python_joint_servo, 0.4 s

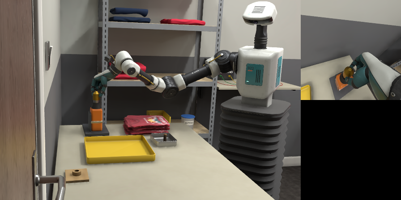R joints 44 49 74 8 -91 78, 508 -674 201, 35 -2 -94, -6 -100 0, 18, tips 14 24 124, 15 68 125, 7 45 62, -10 42 56, -22 41 51. Torso joints 290. Base. Camera 1871 410 539, -85 -48 -20, -50 86 4
arm.servo_j([0.773, 0.846, 1.289, 0.135, -1.586, 1.361])
arm.gripper.move(0.018)
arm.move_thumb(0.014, 0.024, 0.124)
arm.move_index(0.015, 0.068, 0.125)
arm.move_middle(0.007, 0.045, 0.062)
arm.move_ring(-0.010, 0.042, 0.056)
arm.move_little(-0.022, 0.041, 0.051)
torso.move(0.290)
base.move(0.000, 0.000, 0.000)

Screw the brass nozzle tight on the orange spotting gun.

arm.servo_j([0.979, 0.629, 1.004, -0.372, -1.720, 1.867])
arm.gripper.move(0.003)
arm.move_thumb(0.017, 0.041, 0.120)
arm.move_index(0.017, 0.054, 0.121)
arm.move_middle(0.007, 0.044, 0.063)
arm.move_ring(-0.010, 0.043, 0.056)
arm.move_little(-0.021, 0.041, 0.052)
